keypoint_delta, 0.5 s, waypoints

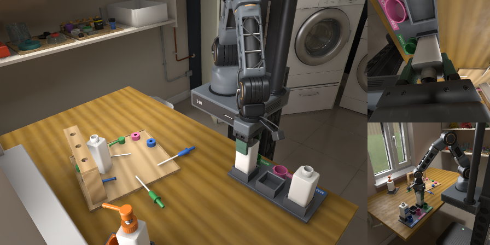R 173 509 633, 0 100 0, -72 0 -69, 52. Base. Camera 647, -3 55 84, 100 5 0

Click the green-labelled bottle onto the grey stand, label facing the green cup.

R500528500493500494507500506 B501500500
